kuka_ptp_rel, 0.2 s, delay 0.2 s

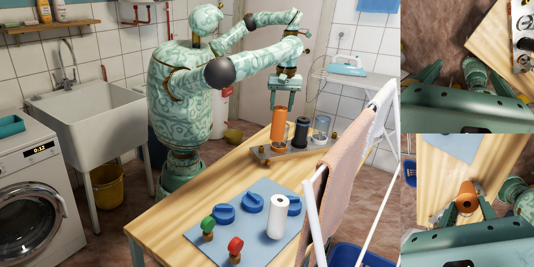R joints 132 46 -106 102 -105 116 -81, 469 -233 1121, -1 -1 -100, -99 -11 1, 51. L joints 140 43 -111 93 160 -119 87, 484 246 1168, 0 0 -100, 0 -100 0, 110. Torso joints 296. Base. Camera 438 -1250 1539, -23 85 -47, 97 26 -1

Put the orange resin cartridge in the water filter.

R: PTP_REL {A1 -0.88, A2 -6.38, A3 1.69, A4 -4.12, A5 0.99, A6 -0.08, A7 2.60}
R: GRIP(41.7)
L: PTP_REL {A1 0.02, A2 -0.09, A3 0.00, A4 -0.01, A5 0.03, A6 0.01, A7 0.05}
